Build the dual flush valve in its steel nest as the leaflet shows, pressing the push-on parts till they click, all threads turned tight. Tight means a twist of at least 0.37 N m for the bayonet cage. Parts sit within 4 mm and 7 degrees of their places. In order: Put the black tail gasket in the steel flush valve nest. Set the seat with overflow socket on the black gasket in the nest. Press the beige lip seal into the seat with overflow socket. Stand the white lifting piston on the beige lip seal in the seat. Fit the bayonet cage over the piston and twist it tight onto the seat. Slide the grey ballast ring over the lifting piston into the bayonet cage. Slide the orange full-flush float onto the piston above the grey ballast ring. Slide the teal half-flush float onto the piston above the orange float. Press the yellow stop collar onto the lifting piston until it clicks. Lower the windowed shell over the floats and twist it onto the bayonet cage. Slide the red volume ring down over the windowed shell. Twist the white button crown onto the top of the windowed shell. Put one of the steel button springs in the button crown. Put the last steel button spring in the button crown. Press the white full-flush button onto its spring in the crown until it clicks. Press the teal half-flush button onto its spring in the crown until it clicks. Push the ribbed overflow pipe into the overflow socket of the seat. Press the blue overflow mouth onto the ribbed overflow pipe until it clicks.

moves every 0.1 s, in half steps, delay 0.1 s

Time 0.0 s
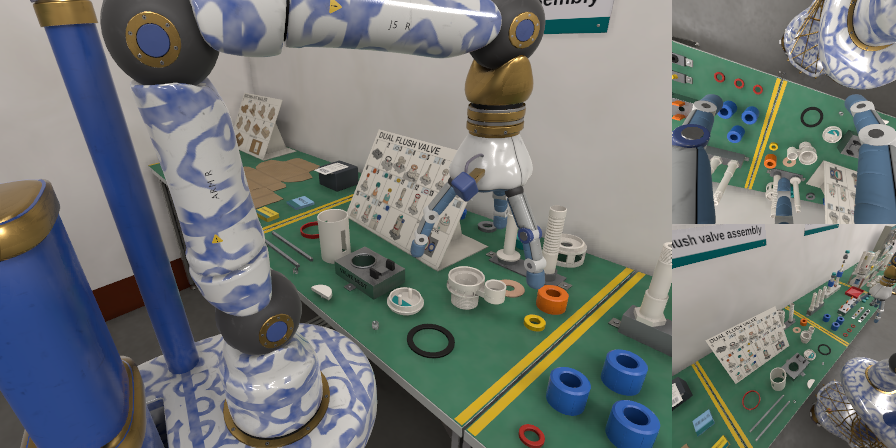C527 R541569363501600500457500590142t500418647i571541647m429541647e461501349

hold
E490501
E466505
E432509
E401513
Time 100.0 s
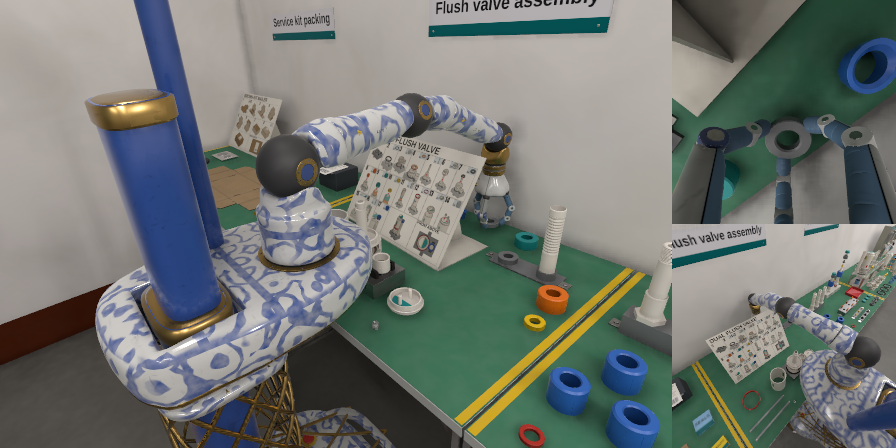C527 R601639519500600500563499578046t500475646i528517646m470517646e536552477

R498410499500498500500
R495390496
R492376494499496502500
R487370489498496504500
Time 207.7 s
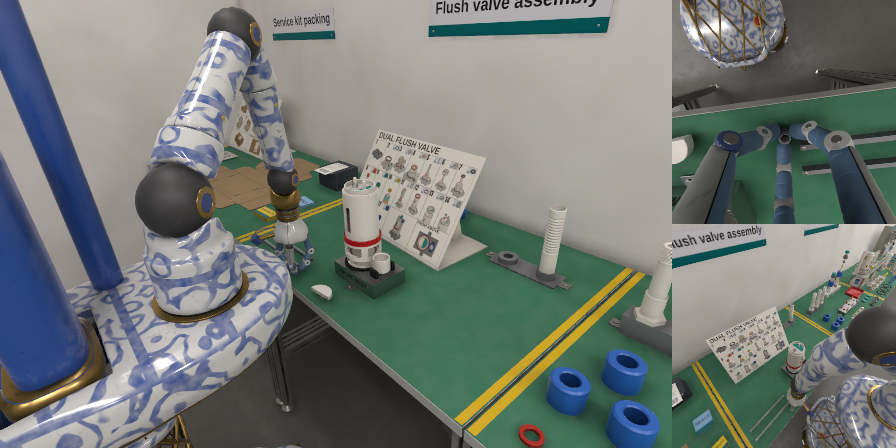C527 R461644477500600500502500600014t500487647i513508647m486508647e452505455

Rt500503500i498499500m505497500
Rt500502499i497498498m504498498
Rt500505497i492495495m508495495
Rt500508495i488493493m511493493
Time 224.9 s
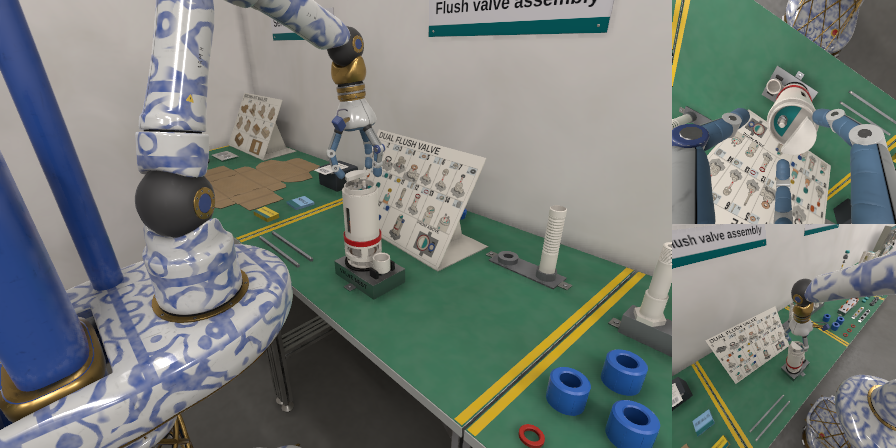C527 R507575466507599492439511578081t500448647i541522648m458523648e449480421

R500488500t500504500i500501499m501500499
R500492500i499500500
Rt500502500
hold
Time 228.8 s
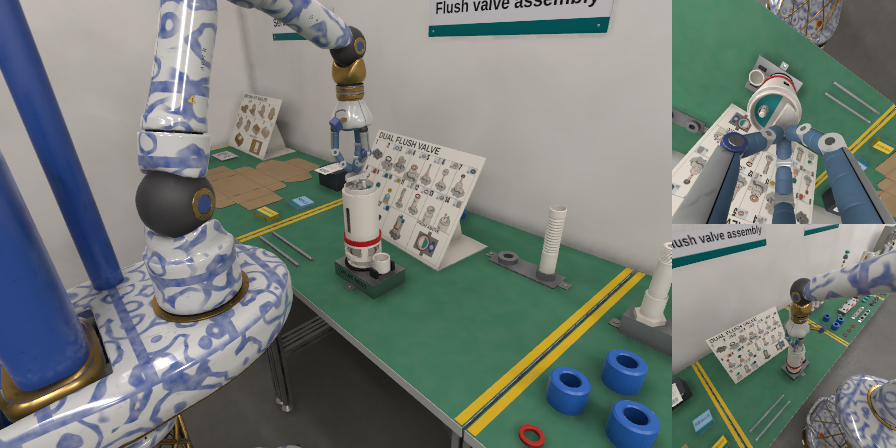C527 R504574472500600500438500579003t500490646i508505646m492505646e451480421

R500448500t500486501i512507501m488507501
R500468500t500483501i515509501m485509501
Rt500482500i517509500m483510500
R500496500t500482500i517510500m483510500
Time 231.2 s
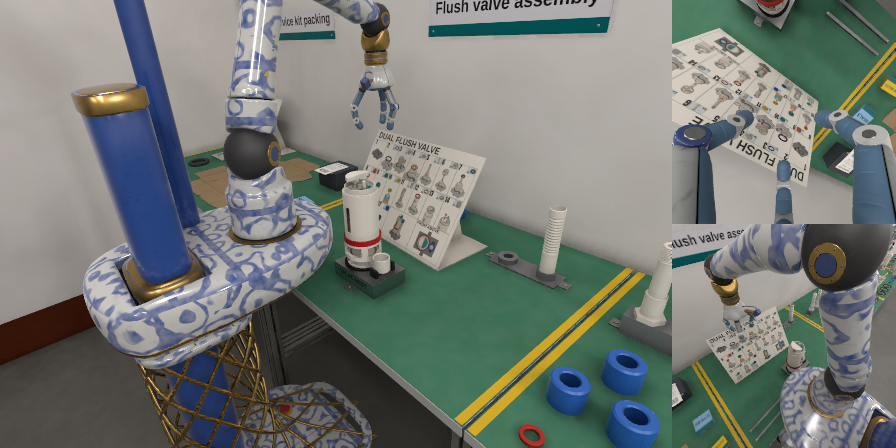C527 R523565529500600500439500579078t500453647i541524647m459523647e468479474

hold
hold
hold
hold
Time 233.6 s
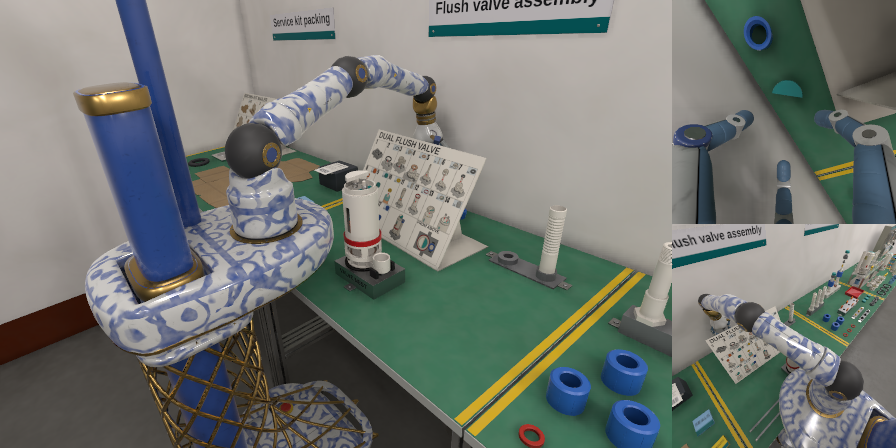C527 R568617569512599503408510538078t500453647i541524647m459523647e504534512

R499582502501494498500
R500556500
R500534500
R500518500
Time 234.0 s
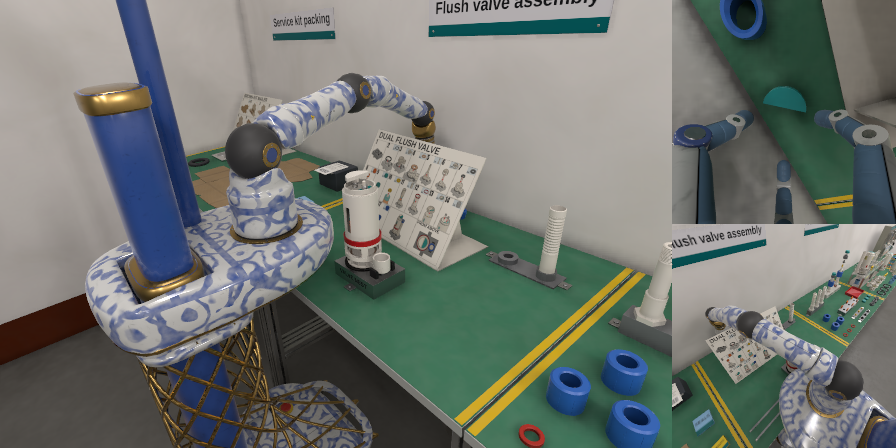C527 R569632570513599504407511534078t500453647i541524647m459523647e506544514

R500508500
hold
hold
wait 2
R504500497507506503500
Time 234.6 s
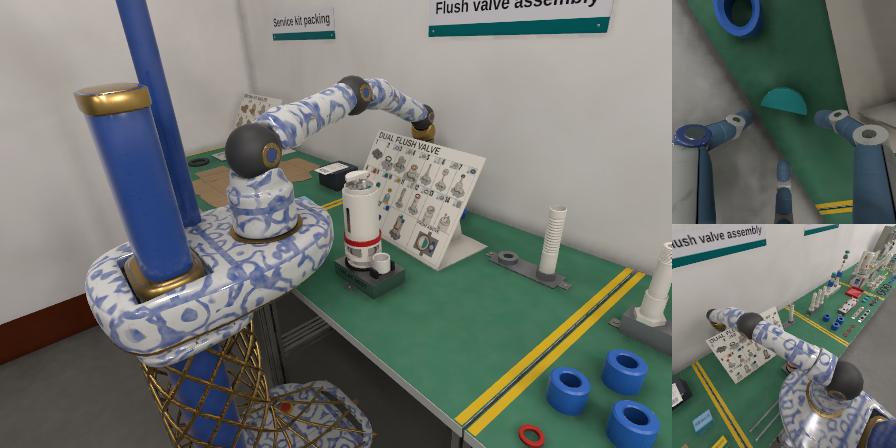C527 R569634570513599504407511534078t500453647i541524647m459523647e506545514

R508504493516512508500
R510516489521516512500
R509526491522516515500
R507528494515510510500
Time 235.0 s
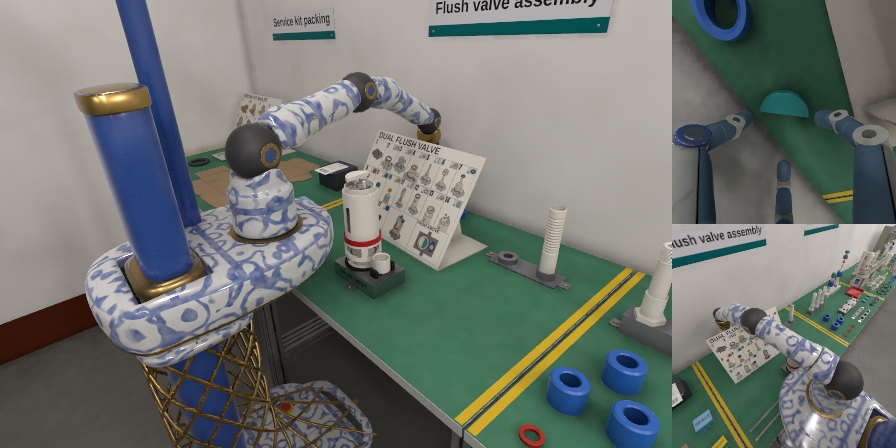C527 R570637569507599515410500543078t500453647i541524647m459523647e509543511

R504524497
R500516500
R500510500
hold
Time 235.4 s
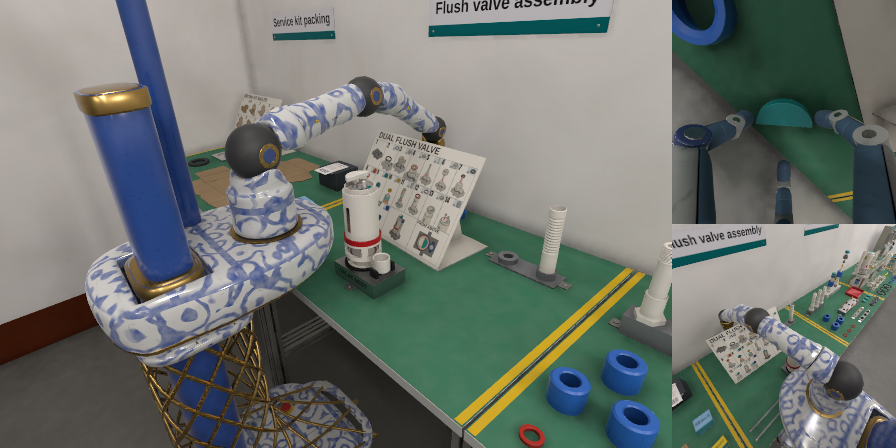C527 R571641569505598519411496545078t500453647i541524647m459523647e512545508

hold
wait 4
Rt500509500i492495500
hold
Rt500508500
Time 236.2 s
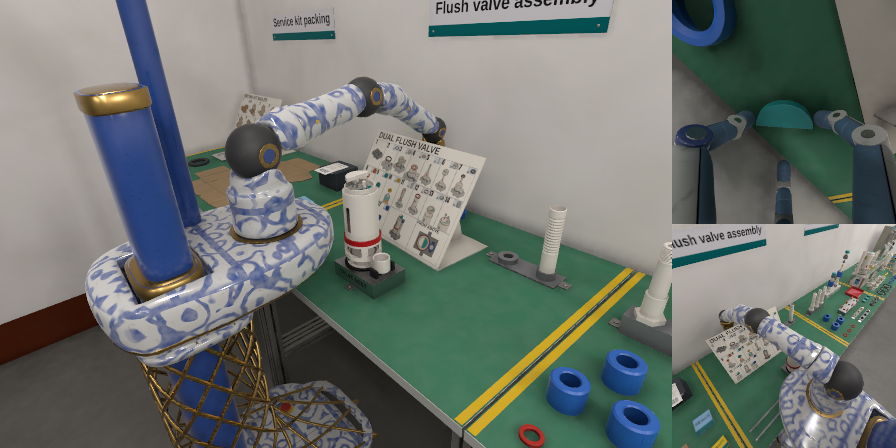C527 R571641569505598519411496545073t500457647i538522647m459523647e512546508

Rt500506499i494496499
Rt500509499i491492499
Rt500512498i489490498
Rt500513498i490488497
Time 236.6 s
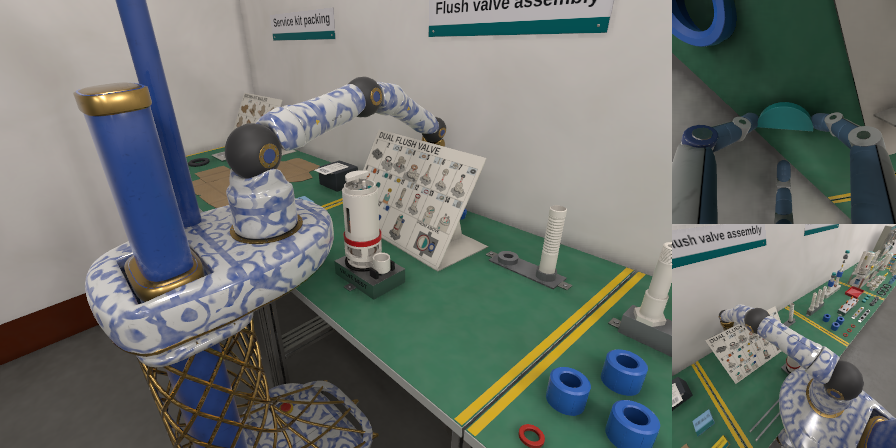C527 R571641569505598519411496545070t500460647i535523647m459523647e512546508

Rt500514497i491486497
Rt500514496i492483497
hold
hold
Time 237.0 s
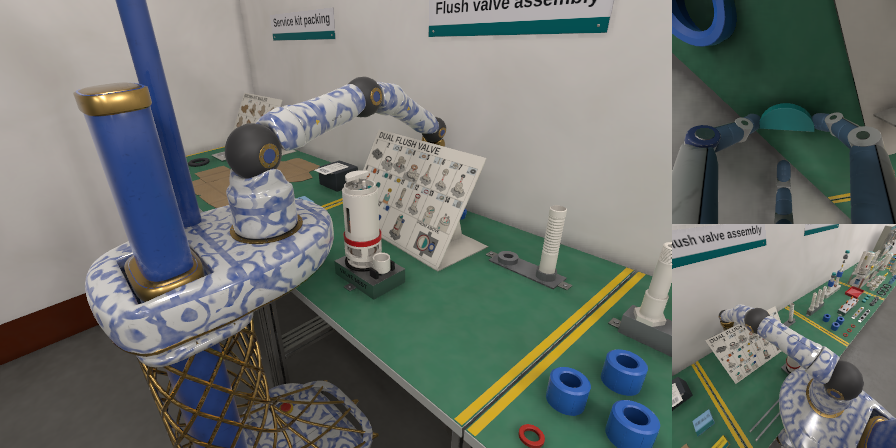C527 R571641569505598519411496545069t500463647i536523648m459523647e512546508

R500494500
R500486500
R500472500
R500460500
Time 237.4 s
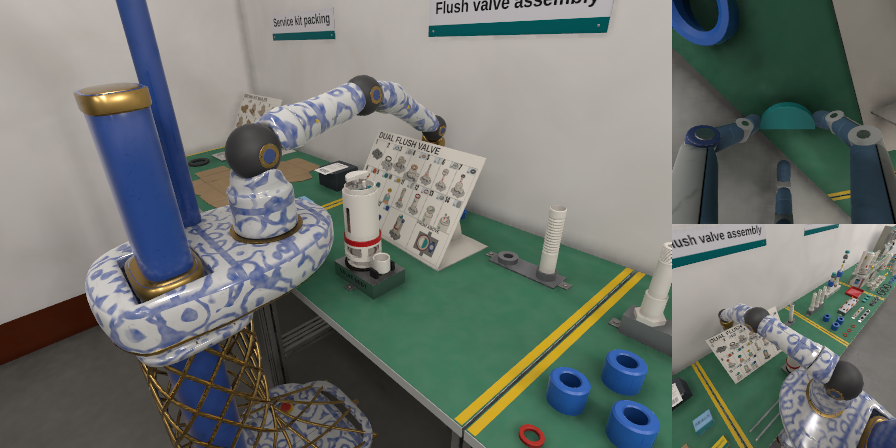C527 R571639569505598519411496545069t500463646i538522648m459523647e512545508

R500442500500498500500
R499428497499496502500
R500412496499492502500
R499400493500490500500e486442491
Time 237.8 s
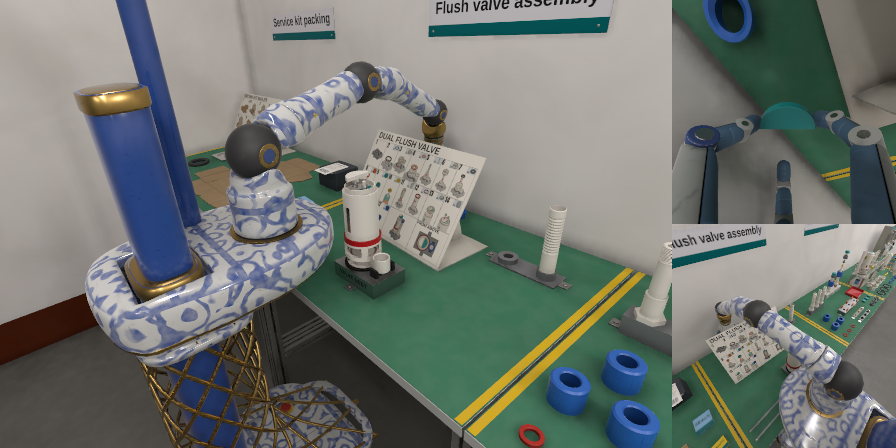C527 R571626568505598519410496544069t500463646i538522648m459523647e511537507

R496396489498488499500
R495394487498486499500
R496398480497486501500
R494398475497484501500
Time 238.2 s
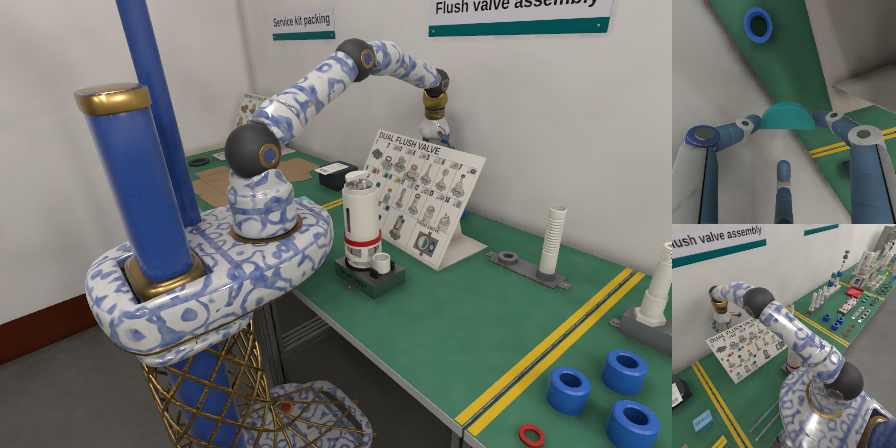C527 R570604566504598519406497535069t500463646i538522648m459523647e508524504

R488400470499484502500
R485404462499482502500
R480408453497482501500
R474414448497482501500
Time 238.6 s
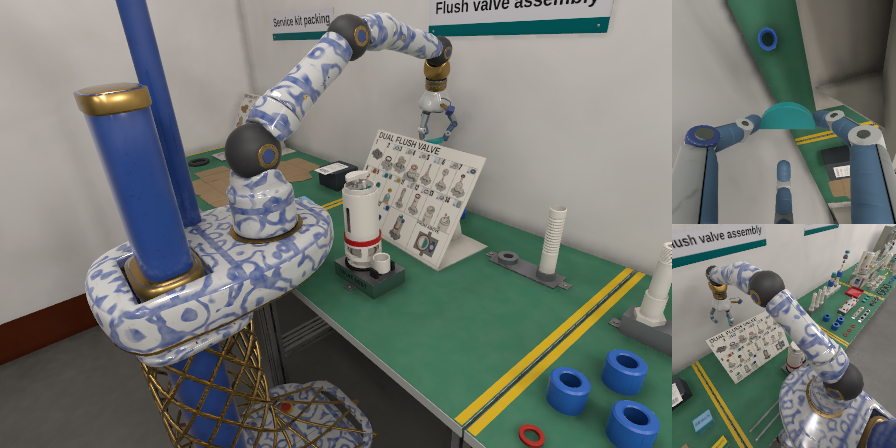C527 R567584558501598518403497523069t500463646i538522648m459523647e505511497

R466420442499482502500
R462428436499482502500
R454438429499482502500
R448448427497482501500
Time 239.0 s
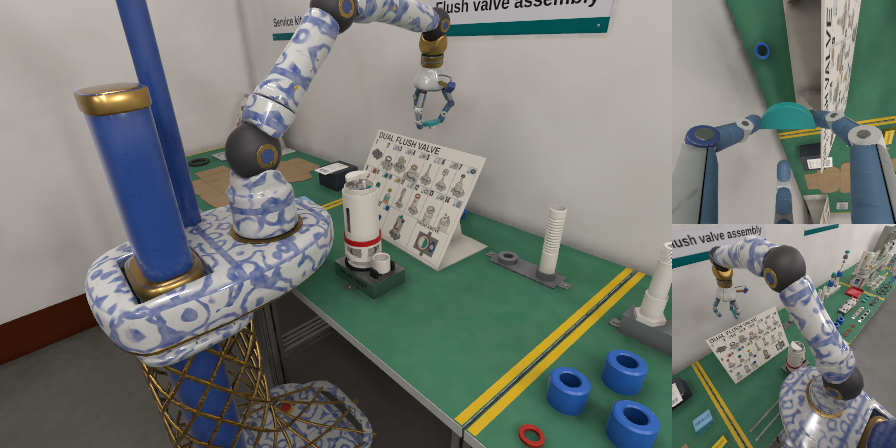C527 R559567546499598518401497511069t500463646i538522648m459523647e498497487

R439458427497482501500e441442448
R436466425499484502500e435448445
R430472427499484502500
R428478428499484502500
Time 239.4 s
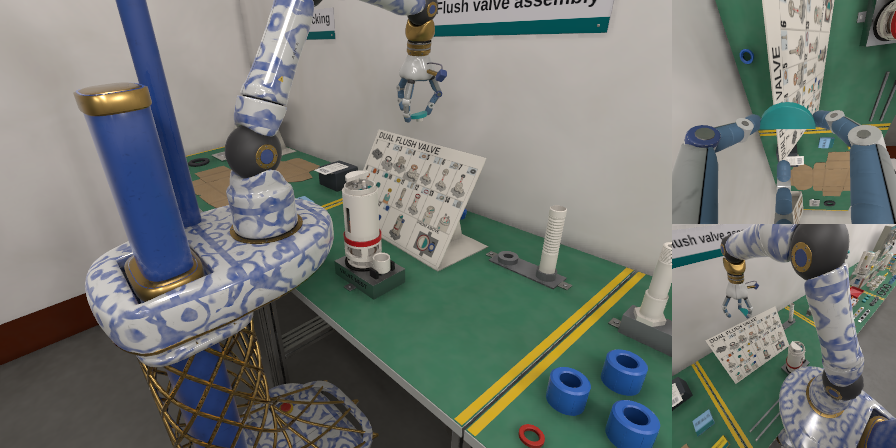C527 R546559530497598517400497498069t500463646i538522648m459523647e485484475

R422486430499484502500
R419490433499486502500
R417494436497488501500
R415496437497490501500
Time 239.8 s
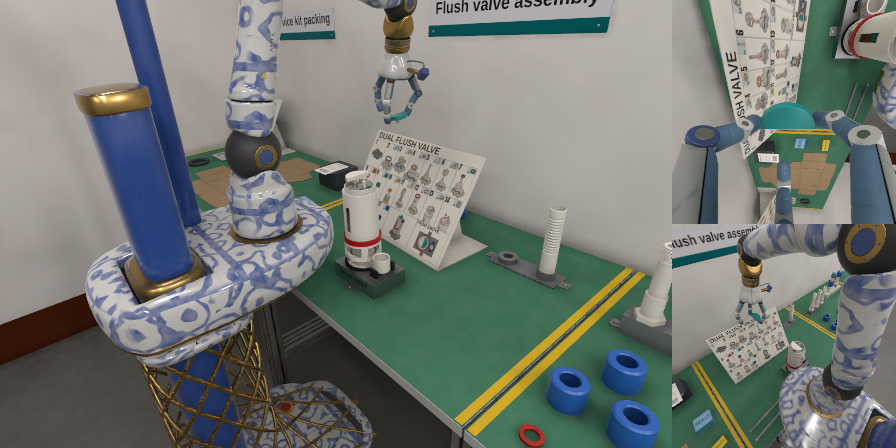C527 R530556515495598517401498487069t500464646i538522648m459523647e470476462

R413500441499492502500
R411502445499494502500
R409506450
R409508455
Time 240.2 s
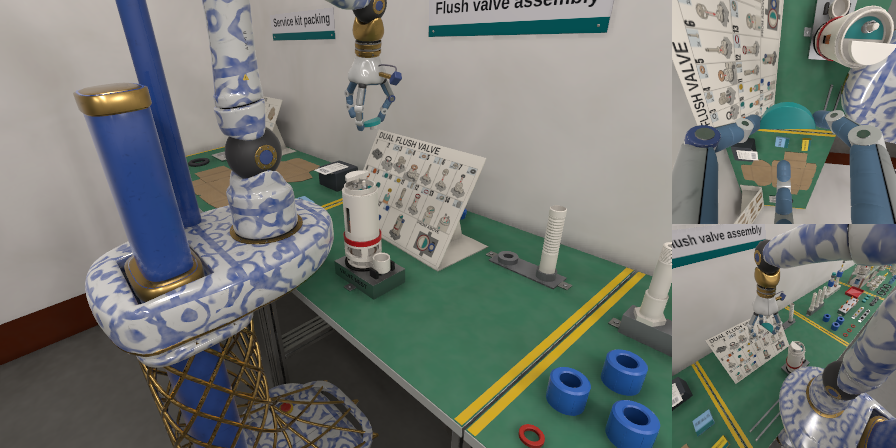C527 R511556503495598517402498482069t500464646i538522648m459523647e454473449

R422510463
R438512473
R463516485
R481514493
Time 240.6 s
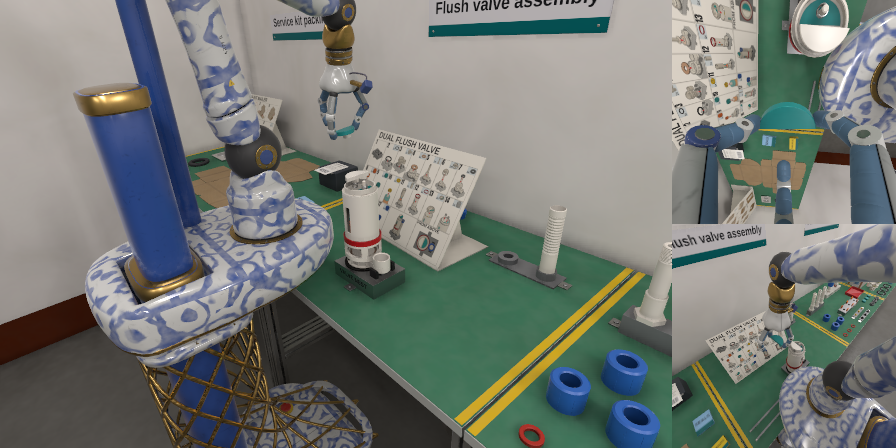C527 R496559496495599516402498482069t500464646i538522648m459523647e440475438

R494510499
R500504500499500502500
R500500500
hold
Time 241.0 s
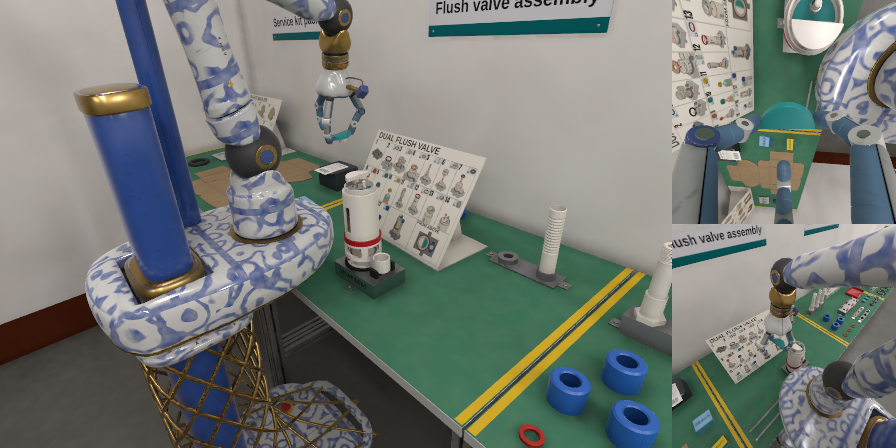C527 R495561496494599516402497482069t500464646i538522648m459523647e439475437

hold
B498494500
B496484501
B494472502
B492464502
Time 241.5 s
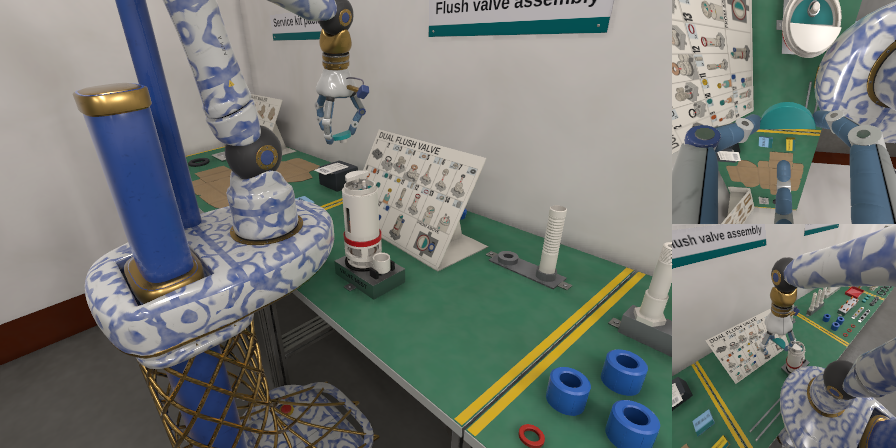C527 R495561494494599515402497482069t500464646i538522648m459523647e440475434

B490460502
B490460502
B492464502
B494472501
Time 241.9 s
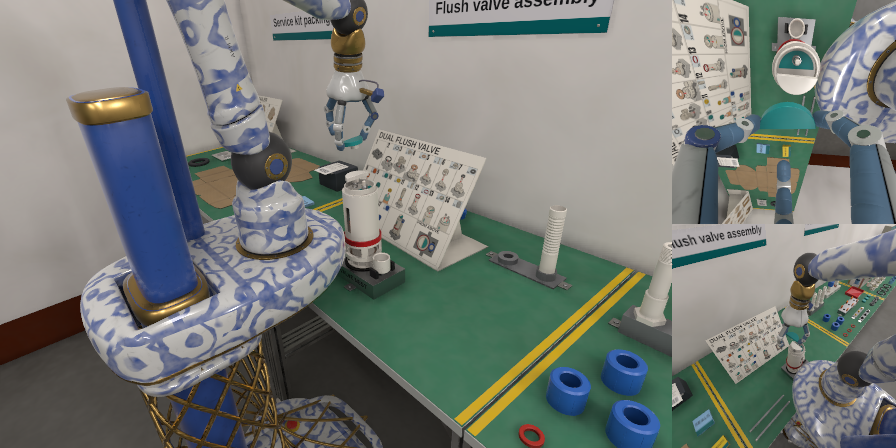C527 R502561478494599516402497481069t500464646i538522648m459523647e446475419

B496483501
hold
hold
hold
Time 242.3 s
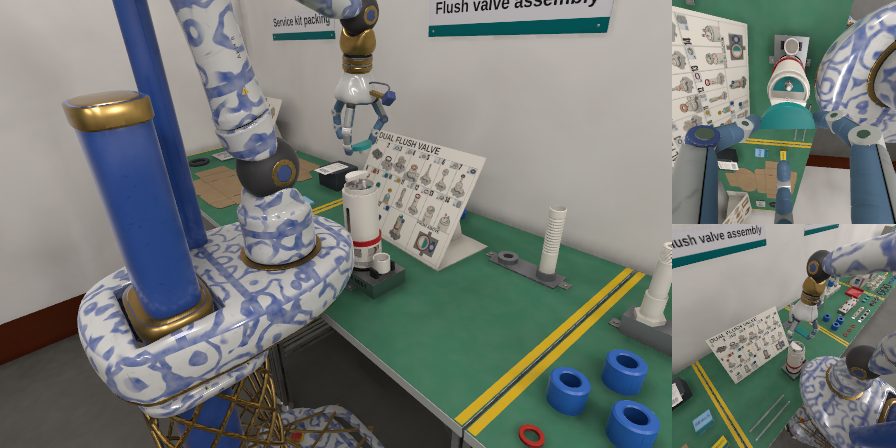C527 R505561470493599516402496481069t500464646i538522648m459523647e450475412

hold
hold
hold
R500504500
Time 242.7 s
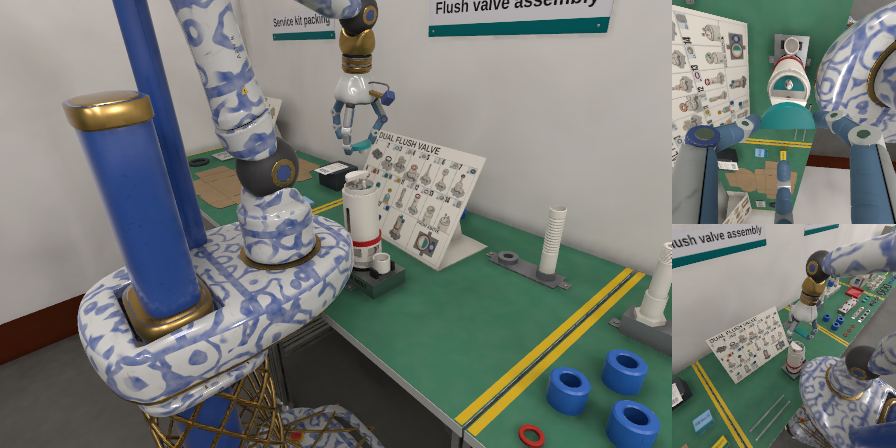C527 R505561471493599516402497481069t500464646i538522648m459523647e450475412

R502510496
R501520494500502500500
R501530494
R501540494
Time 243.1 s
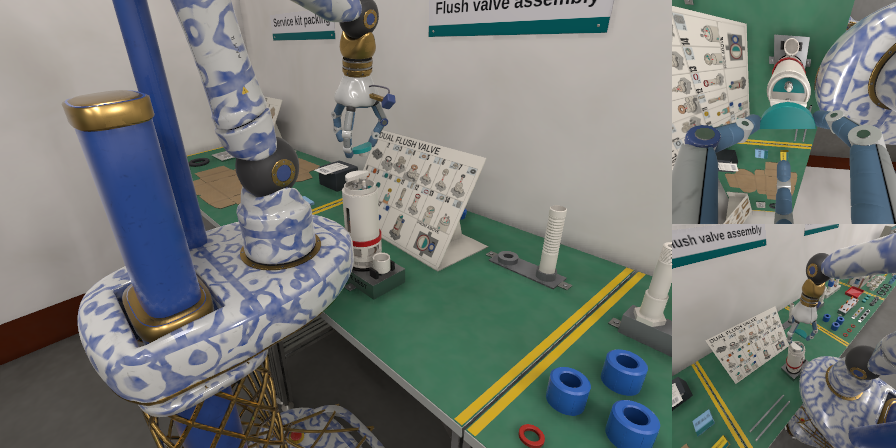C527 R505563470493599516402496481069t500464646i538522648m459523647e450475412

R500544496
R501536498
R500522500
R500512500
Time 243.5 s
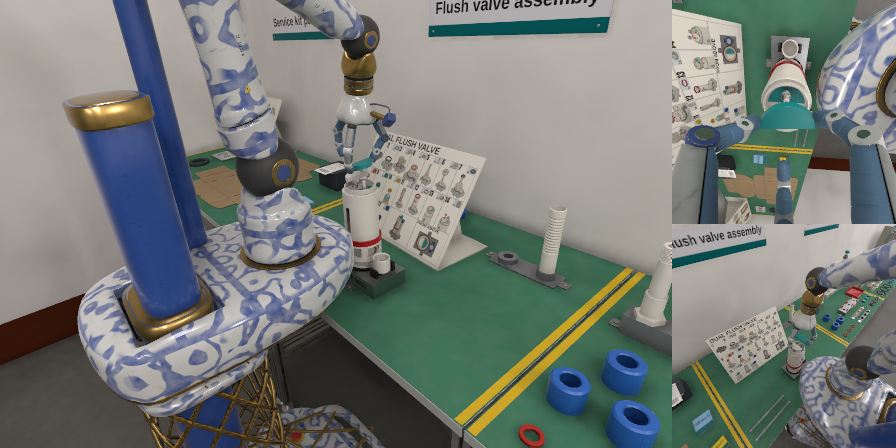C527 R505571470493599516402496482069t500464646i538522648m459523647e453474414

R500506500
hold
hold
hold
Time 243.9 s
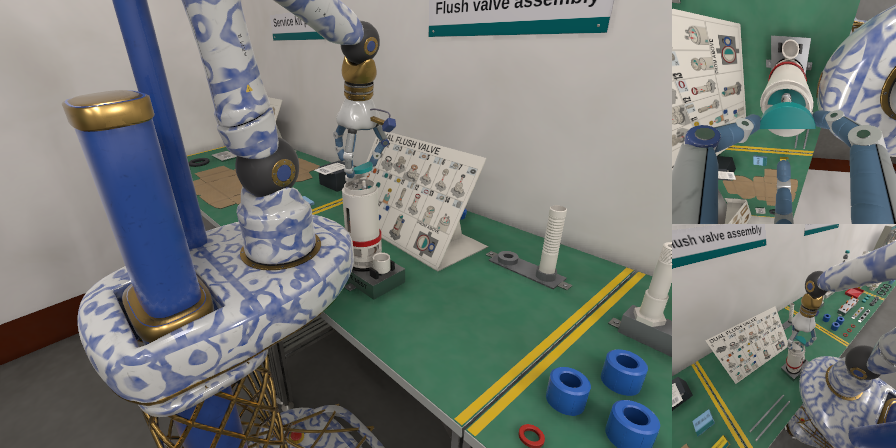C527 R505573470493599516402496482069t500464646i538522648m459523647e454474415

R502500501498506499500
R501502503498510499500
R500504504497510501500
R500506504497510501500
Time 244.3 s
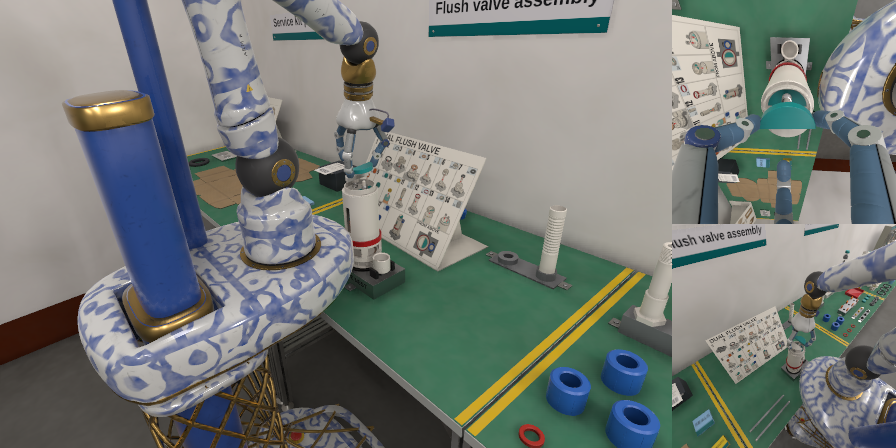C527 R505574470495599515401497486069t500464646i538522648m459523647e454474415

R503510504
R502512501498504499500
R500512500
R498512499
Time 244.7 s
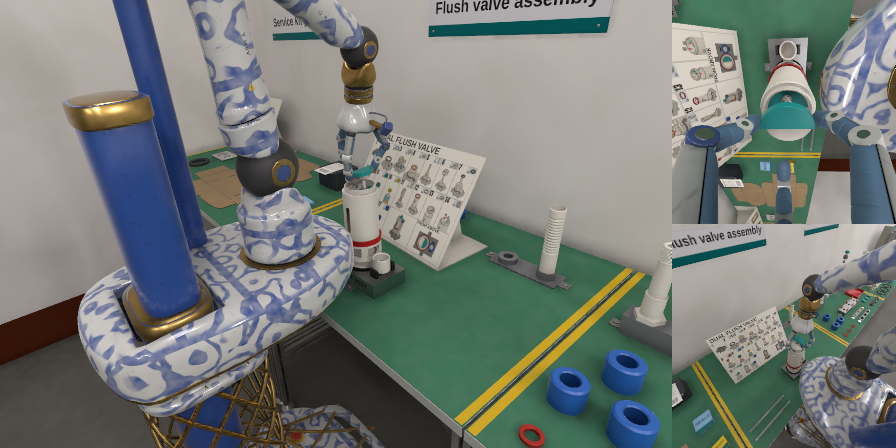C527 R506576471495599514400496491069t500464646i538522648m459523647e455474417

R500512500
R500508500
R500506500
hold
